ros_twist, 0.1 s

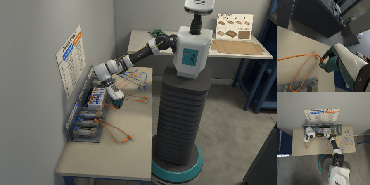R 440 -339 1052, 16 -6 -99, 19 98 -3, 2, tips 16 34 124, 16 57 125, 7 45 62, -10 43 55, -22 42 50. Base. Camera 1266 52 1864, -75 -24 -61, -31 95 2

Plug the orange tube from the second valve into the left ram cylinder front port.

twist: {linear: {x: 0.072, y: -0.067, z: 0.022}, angular: {x: 0.24, y: 0.55, z: -1.34}}
gripper: {position: 0.000}
thumb: {thumb_x: 0.005, thumb_y: 0.025, thumb_z: -0.010}
index: {index_x: 0.003, index_y: -0.018, index_z: -0.011}
middle: {middle_x: 0.000, middle_y: 0.000, middle_z: 0.000}
ring: {ring_x: 0.000, ring_y: 0.000, ring_z: 0.000}
little: {little_x: 0.000, little_y: 0.000, little_z: 0.000}
cmd_vel: {linear: {x: 0.000, y: 0.000}, angular: {z: 0.00}}
